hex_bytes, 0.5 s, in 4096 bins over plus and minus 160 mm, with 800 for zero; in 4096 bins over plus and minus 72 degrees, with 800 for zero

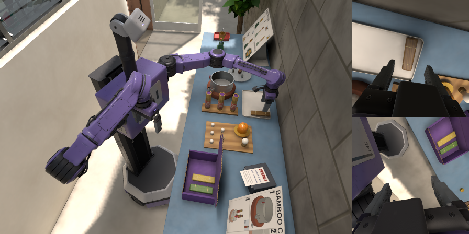R -140 669 526, 0 100 0, 84 0 -55, 94. L 489 945 865, 0 100 0, -15 0 -99, 70. Base. Camera 1042, -3 77 64, 100 4 0

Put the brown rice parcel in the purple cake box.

80080080080080080000080E7D3A758017FF7F281C800800800
